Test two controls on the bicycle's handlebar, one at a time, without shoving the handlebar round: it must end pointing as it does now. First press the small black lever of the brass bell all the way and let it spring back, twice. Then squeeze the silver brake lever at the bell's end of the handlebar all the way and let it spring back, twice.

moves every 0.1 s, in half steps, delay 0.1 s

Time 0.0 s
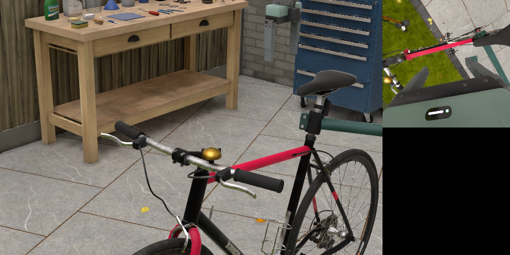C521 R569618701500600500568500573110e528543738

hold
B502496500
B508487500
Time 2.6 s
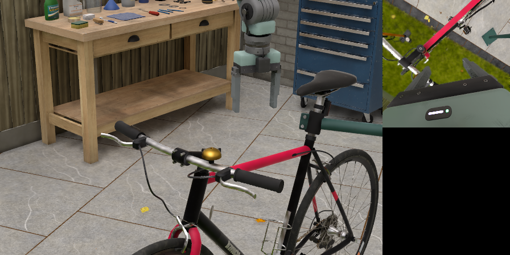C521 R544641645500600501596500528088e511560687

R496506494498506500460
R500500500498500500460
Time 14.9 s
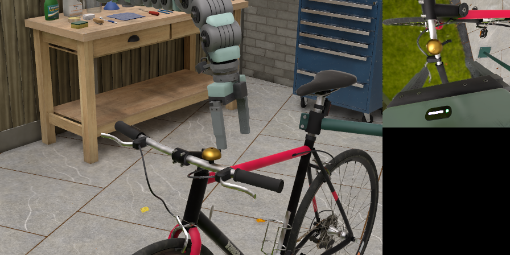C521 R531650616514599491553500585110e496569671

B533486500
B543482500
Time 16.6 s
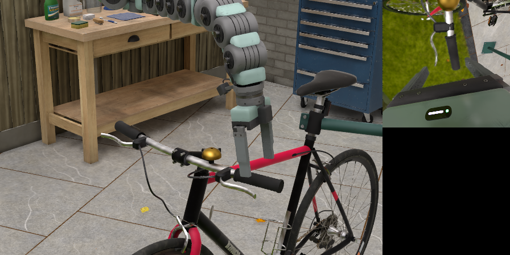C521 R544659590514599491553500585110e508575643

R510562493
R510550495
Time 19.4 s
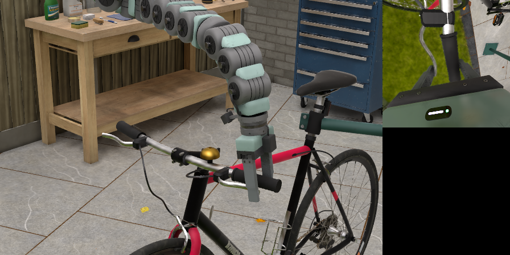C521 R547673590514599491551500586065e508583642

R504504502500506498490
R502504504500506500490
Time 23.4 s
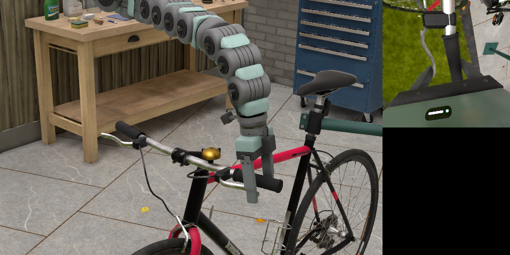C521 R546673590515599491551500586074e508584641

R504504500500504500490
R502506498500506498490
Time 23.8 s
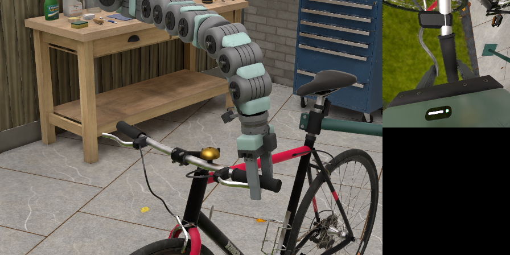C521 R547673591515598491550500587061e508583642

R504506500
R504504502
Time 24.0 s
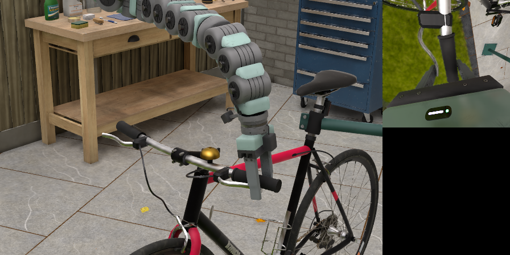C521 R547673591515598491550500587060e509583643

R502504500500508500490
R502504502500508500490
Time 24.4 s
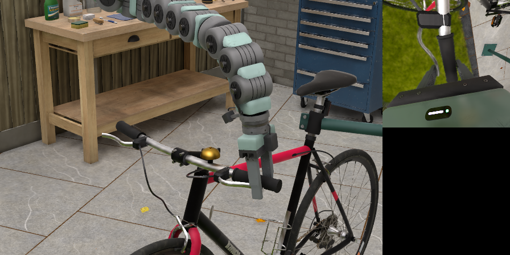C521 R547673591515599491550500587057e509583643

R504504506
hold
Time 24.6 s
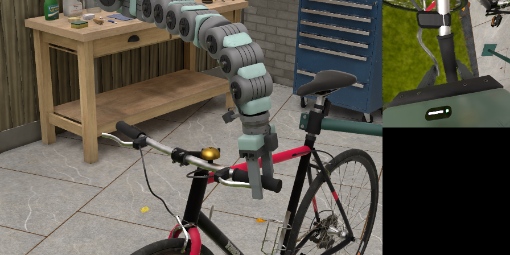C521 R548673591515599492549500587057e509583643

hold
R502504504500510500540
R500504500500510500540
R498504496500510500540
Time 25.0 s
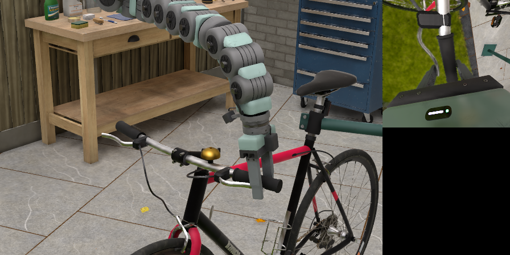C521 R548673592515599492549500587057e509583643

R495504492500510500540
R494500498500506500521
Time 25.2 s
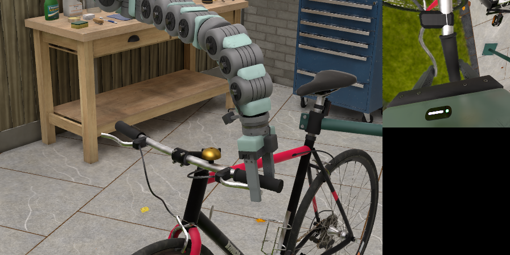C521 R547673590515598491551500586085e508584641

R491498493
R494496494500502500500
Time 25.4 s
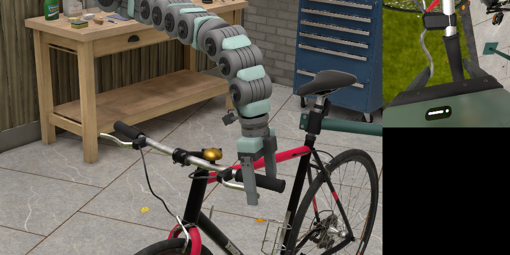C521 R546674589515598491552500585100e507584641

R495498492
hold
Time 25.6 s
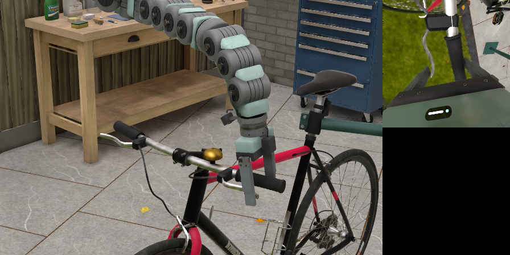C521 R546673589515598491552500585100e507584640

hold
hold
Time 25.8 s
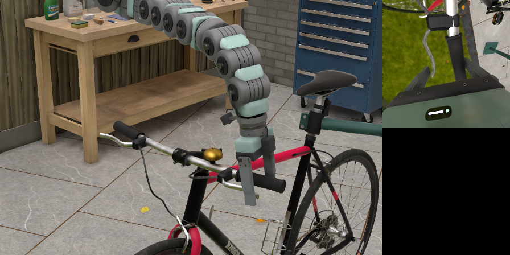C521 R546673589515598491552500585101e507584640

hold
R498490498500500500510
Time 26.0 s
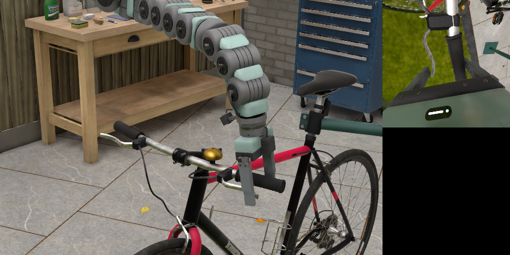C521 R546673589515598491553500585101e507584640

R496474500
R494454502
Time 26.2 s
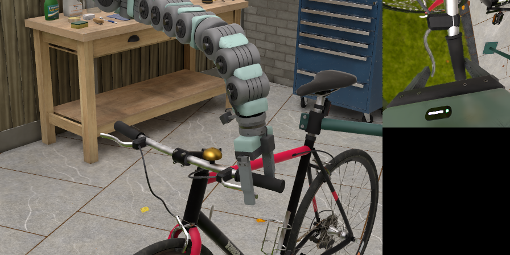C521 R545671588515598491553499585100e507582641

R491438509
R487424509
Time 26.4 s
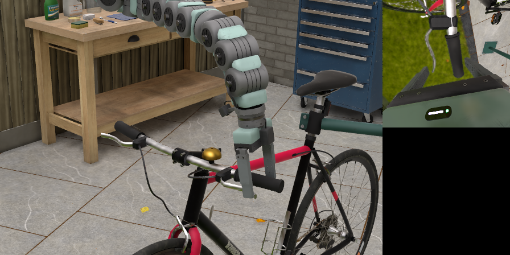C521 R544664589516598491553500585110e507578643

R489416511500500502500
R490418507
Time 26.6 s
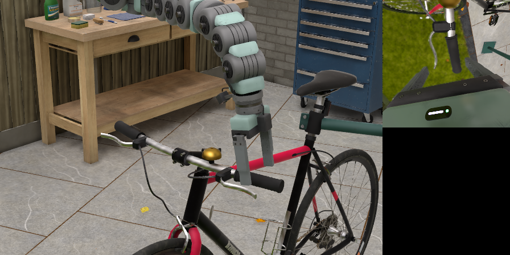C521 R543655589516598490553500585110e507573645

R491436509
R492464505
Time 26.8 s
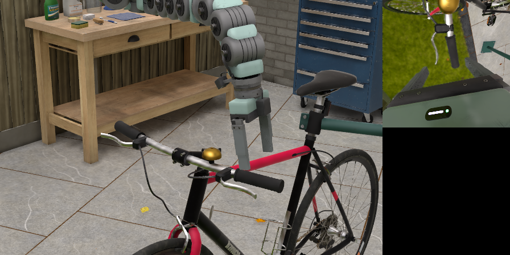C521 R542648590515598490553500585110e507570647

R496488502
hold
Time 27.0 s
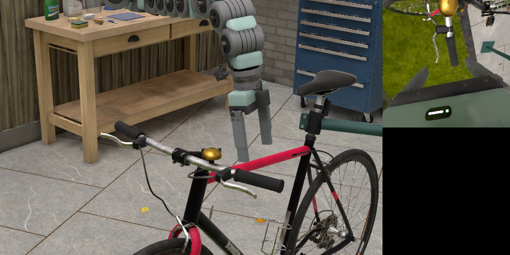C521 R541646591515598491553500585110e507569647

hold
hold
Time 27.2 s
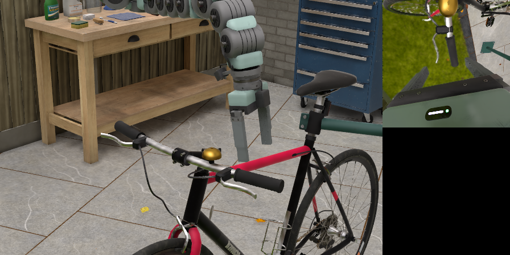C521 R542646591515598491553500585110e507569647

hold
hold
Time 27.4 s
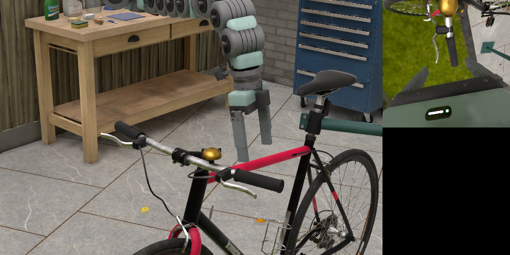C521 R541646591515598491553500585110e507569647

hold
hold
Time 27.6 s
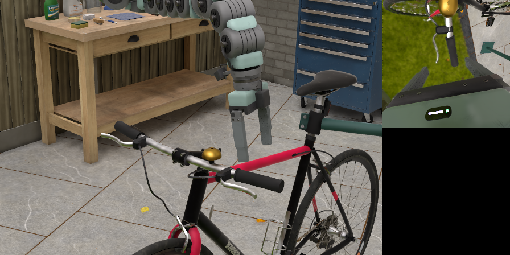C521 R541646591515599491553500585110e507569647

hold
hold
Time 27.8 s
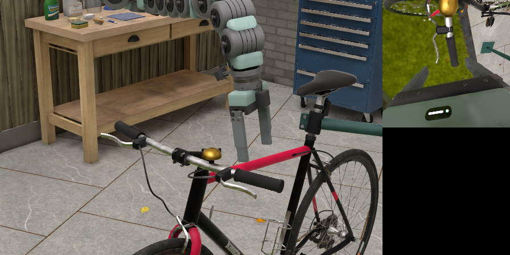C521 R541646591515599491553500585110e507569647

done
